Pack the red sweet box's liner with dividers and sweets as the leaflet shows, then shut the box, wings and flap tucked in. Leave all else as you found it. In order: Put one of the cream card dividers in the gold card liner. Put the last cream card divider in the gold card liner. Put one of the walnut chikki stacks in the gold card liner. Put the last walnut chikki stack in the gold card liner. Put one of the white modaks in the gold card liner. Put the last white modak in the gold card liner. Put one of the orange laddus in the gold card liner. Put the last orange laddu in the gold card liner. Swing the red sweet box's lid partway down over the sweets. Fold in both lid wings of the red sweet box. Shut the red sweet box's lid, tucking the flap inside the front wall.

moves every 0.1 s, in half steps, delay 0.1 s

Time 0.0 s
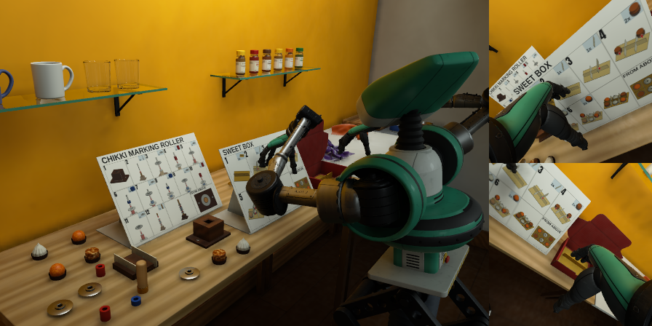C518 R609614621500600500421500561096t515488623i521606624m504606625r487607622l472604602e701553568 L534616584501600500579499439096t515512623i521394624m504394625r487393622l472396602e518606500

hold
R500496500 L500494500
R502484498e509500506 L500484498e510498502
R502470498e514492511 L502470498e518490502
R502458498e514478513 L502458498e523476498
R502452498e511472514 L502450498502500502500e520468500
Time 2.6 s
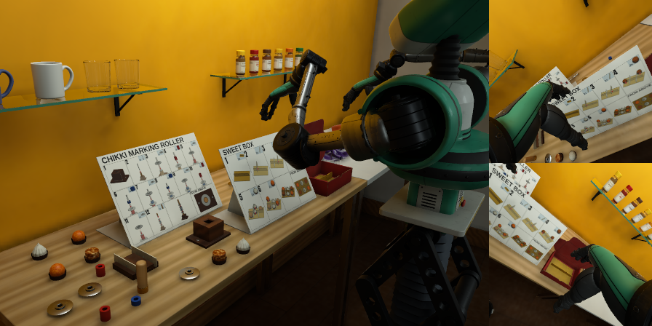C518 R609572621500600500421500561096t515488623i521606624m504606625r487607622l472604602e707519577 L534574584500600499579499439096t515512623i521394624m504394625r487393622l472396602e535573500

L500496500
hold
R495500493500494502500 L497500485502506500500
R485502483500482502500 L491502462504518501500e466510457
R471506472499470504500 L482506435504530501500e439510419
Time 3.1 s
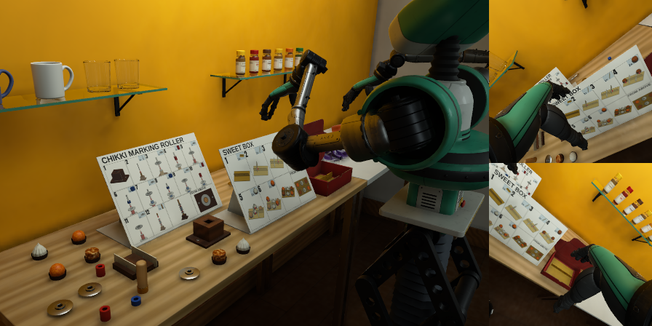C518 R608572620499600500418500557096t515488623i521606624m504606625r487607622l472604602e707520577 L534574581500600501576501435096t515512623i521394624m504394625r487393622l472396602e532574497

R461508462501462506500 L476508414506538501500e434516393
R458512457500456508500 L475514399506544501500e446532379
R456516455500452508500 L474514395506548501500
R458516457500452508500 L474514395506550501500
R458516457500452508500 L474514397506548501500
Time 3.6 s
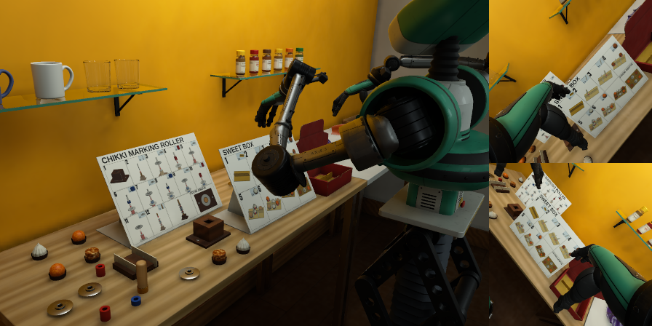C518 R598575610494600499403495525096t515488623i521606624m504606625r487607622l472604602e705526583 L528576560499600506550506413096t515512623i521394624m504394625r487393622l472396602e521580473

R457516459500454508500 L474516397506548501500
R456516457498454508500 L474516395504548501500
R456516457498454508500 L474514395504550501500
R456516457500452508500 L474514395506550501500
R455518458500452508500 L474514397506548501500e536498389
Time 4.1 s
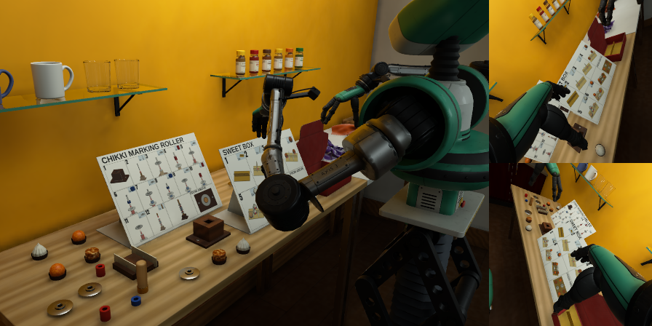C518 R587580599489599495402488483096t515488623i521606624m504606625r487607622l472604602e698536593 L521580534501599512509512401096t515512623i521394624m504394625r487393622l472396602e522585439

R456518457500454508500 L473514399506548501500e541498406
R461514462500458508500 L475514409506544501500
R467512469499466506500 L479512422504536501500
R478508479499476504500 L486508448502524500500
L493502476500512500500
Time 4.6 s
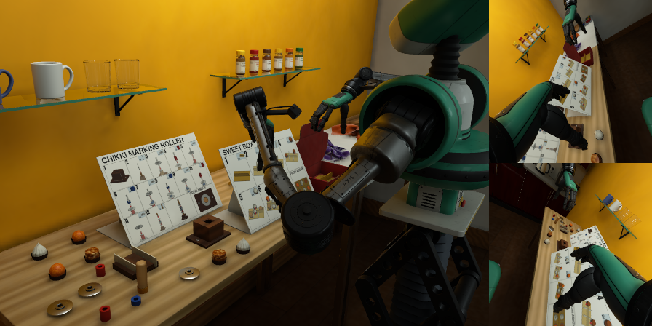C518 R576583590485598491416483449096t515488623i521606624m504606625r487607622l472604602e686547603 L516584511505598517473518405096t515512623i521394624m504394625r487393622l472396602e531585417

hold
hold
hold
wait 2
Lr500503501
Li501500500m501500500r500525500l501510505
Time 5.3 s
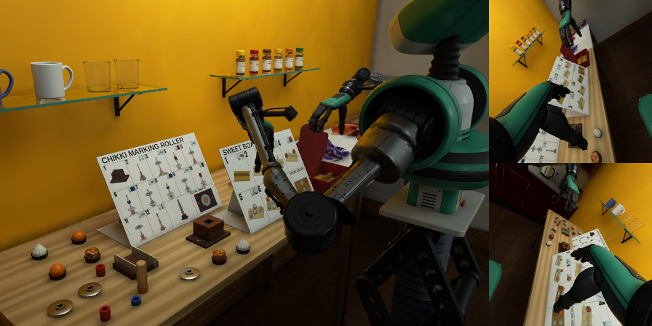C518 R576584589485598491417482447096t515488623i521606624m504606625r487607622l472604602e684548604 L515584510505598517471518406096t515512623i521394624m504394625r487393622l472396602e532585415

Li502500500m502500500r501555484l504540505
Li502500500r502559458l507562483
Lr502538446l506552457
Lr501512462l503524456
Lr501501485l500502474
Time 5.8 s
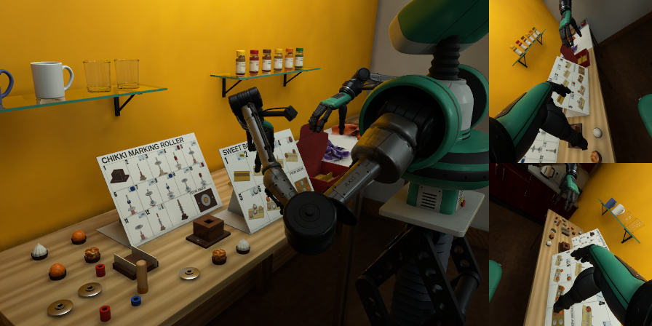C518 R576584589485598491417482447096t515488623i521606624m504606625r487607622l472604602e684548604 L515584510505598517471518406096t515512623i523394624m506394625r489459583l478459587e532585415

Lr500499497l500499493
Lr500500499l501500498
Rr500498500 Lr500500499l501500498
Ri501500500m501500500r500475500l501490505
Ri502500500m502500500r501445484l504460505
Ri502500500r502441459l507438483 Ll500500499
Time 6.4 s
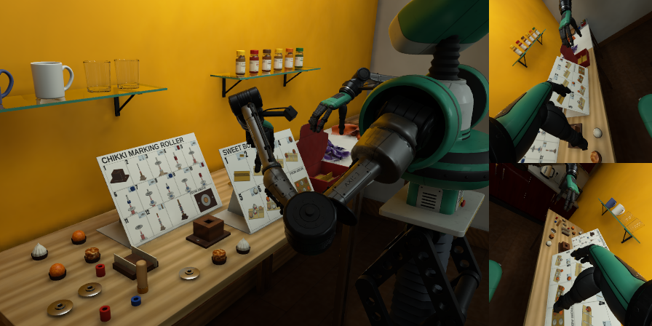C518 R576584589485598491417482447096t515488623i521606624m504606625r487600622l472602603e684548604 L515584510505598517471518406096t515512623i523394624m506394625r490460566l479461560e532585415

Rr502462446l506448457
Rr502488462l503476456
Rl500498474
Rl500500493
Rr500500499l501500498 B500501500
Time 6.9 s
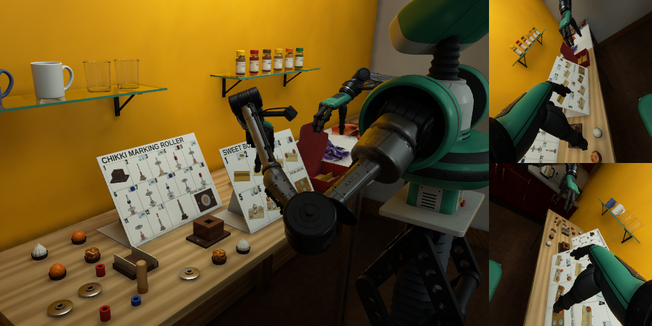C518 R576584589485598491417482447096t515488623i523606624m506606625r490540567l478539562e684548604 L515584510505598517471518406096t515512623i523394624m506394625r490460566l479461560e532585415

Rl501500498 B502506500
B505515500
B508526499
B511536499
B514546499
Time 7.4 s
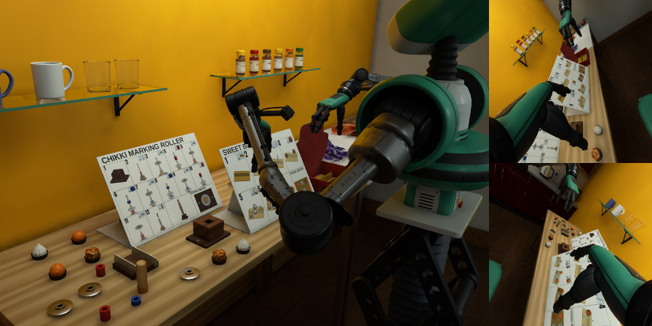C518 R571584586485598490417482447096t515488623i523606624m506606625r490540566l479539560e676548598 L510584506505598517470517406096t515512623i523394624m506394625r490460566l479461560e524584410

B516553499
B518559498
B520564498
R500500500 L500500500 B521568498
B520568498
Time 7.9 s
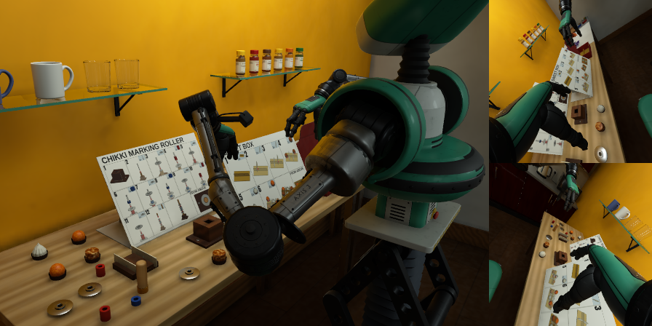C518 R549584570485598491417482448096t515488623i523606624m506606625r490540566l479539560e656548583 L487584490505598517470518406096t515512623i523394624m506394625r490460566l479461560e503584396

B520567498
B520565498
B519561498
B517555499
B514547499
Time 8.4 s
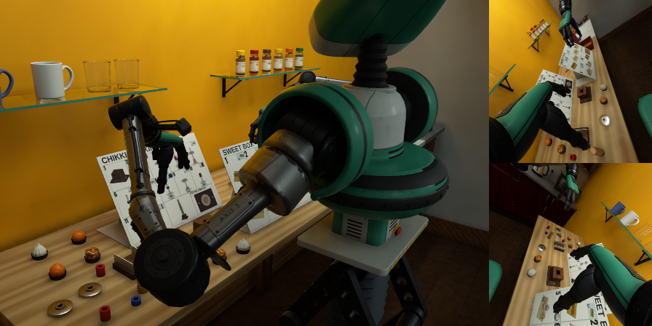C518 R517584547485598491416483448096t515488623i523606624m506606625r490540566l479539560e624548559 L455584469506598517469518407096t515512623i523394624m506394625r490460566l479461560e469585373

B511539499
B508529499
B506518500
hold
hold
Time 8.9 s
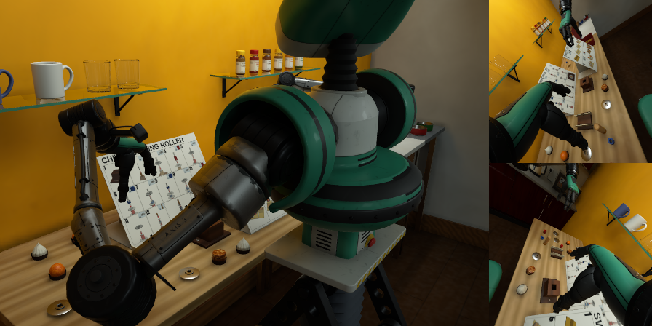C518 R504583538485599491416483448096t515488623i523606624m506606625r490540566l479539560e613548552 L442584459506598517469518407096t515512623i523394624m506394625r490460566l479461560e458585365

hold
hold
hold
hold
hold
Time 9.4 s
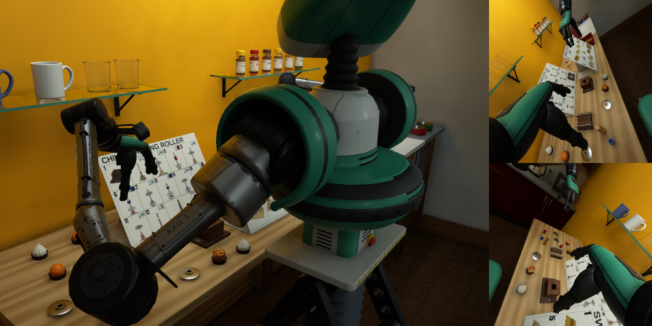C518 R505584539485598491416482448096t515488623i523606624m506606625r490540566l479539560e613548552 L443584460505598517469518407096t515512623i523394624m506394625r490460566l479461560e458585366

hold
hold
hold
L500502502i501502501
L491520513499504504500t500499500i500504501m500501500
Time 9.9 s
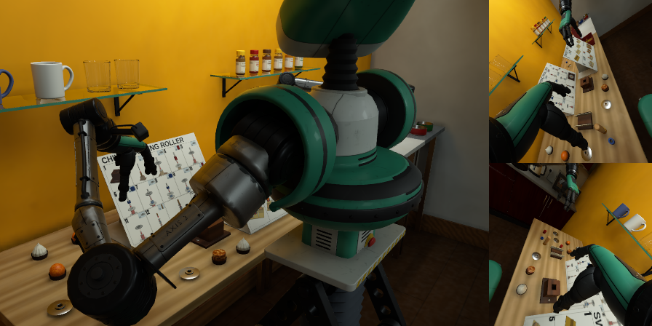C518 R505584539485598491416482448096t515488623i523606624m506606625r490540566l479539560e613548552 L443584460505598517469518407096t515512623i523394624m506394625r490460566l479461560e458585366

L482540527498508508500t500492502i500507502m500504501r500500499l500500499
L475558542498510510500t500498501i500502501m500502500l501500500
L471568551500512512500t500495501i500506500m500507500l501500500
L471576555499514514500t500492500i500510499m500511499
L469580555499514516500t500487500m500511500
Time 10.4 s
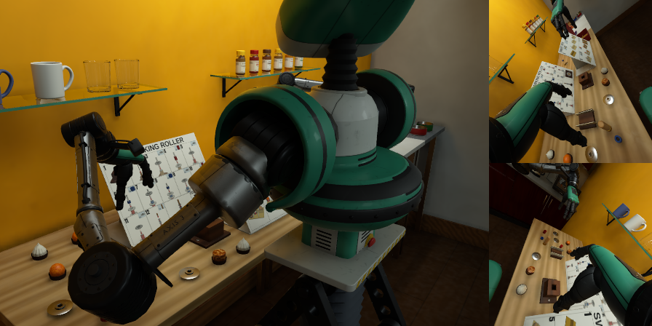C518 R505584539485598491416482448096t515488623i523606624m506606625r490540566l479539560e613548552 L437597469500599516460514409090t515507624i523403626m506400625r490460566l479461559e456588374

L469580555499512516500t500489500i500509500m500512500
L468580557499512516500t500489500m500512500
L468578557499514516500t500488500i500510500m500512500
L468578557501514515500t500496500i500501500m500501500
L469578555501514515500t501487499i500507499m500505499r500500498l500500498
